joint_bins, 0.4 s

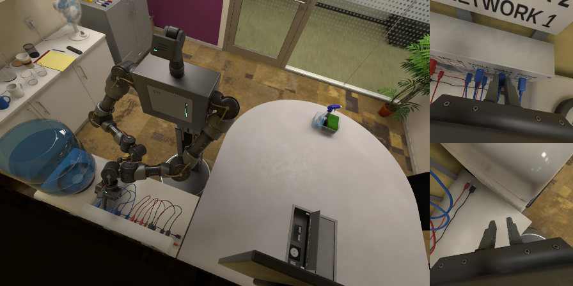R joints 18 34 -72 116 -2 -92 115, 370 -201 894, 42 -20 -89, -62 -77 -12, 23. L joints 46 -16 -64 66 -1 -84 66, 603 -152 1057, 62 -1 -79, -1 -100 0, 13. Torso joints 943. Base. Camera 702 331 2128, -52 -8 -85, -32 94 11

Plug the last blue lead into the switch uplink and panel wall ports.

128 128 128 128 128 128 128 54 127 128 130 128 127 128 127 54 128 128 128 128
